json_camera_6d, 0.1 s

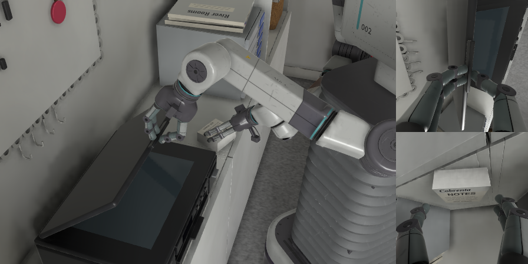R 83 -18 1492, -56 20 81, -66 48 -58, 122, tips 0 -70 146, 12 69 147, -12 69 147. L -100 0 1035, -49 56 67, 81 58 11, 4, tips 0 24 145, 12 3 144, -12 3 144. Camera 1003, 0 -77 -63
{"right": {"position": [0.083, -0.018, 1.492], "rotation": [0.500, 0.855, 0.135, -0.662, 0.479, -0.577], "gripper": 0.122, "thumb": [0.000, -0.070, 0.146], "index": [0.012, 0.069, 0.147], "middle": [-0.012, 0.069, 0.147]}, "left": {"position": [-0.100, 0.000, 1.035], "rotation": [0.324, -0.598, 0.733, 0.809, 0.577, 0.113], "gripper": 0.004, "thumb": [0.000, 0.024, 0.145], "index": [0.012, 0.003, 0.144], "middle": [-0.012, 0.003, 0.144]}}

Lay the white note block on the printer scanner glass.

{"right": {"position": [0.070, -0.007, 1.516], "rotation": [0.505, 0.852, 0.137, -0.657, 0.482, -0.580], "gripper": 0.109, "thumb": [0.000, -0.065, 0.148], "index": [0.012, 0.065, 0.148], "middle": [-0.012, 0.065, 0.148]}, "left": {"position": [-0.101, 0.001, 1.036], "rotation": [0.325, -0.598, 0.733, 0.809, 0.577, 0.112], "gripper": 0.000, "thumb": [0.000, 0.011, 0.140], "index": [0.012, 0.008, 0.141], "middle": [-0.012, 0.009, 0.141]}}
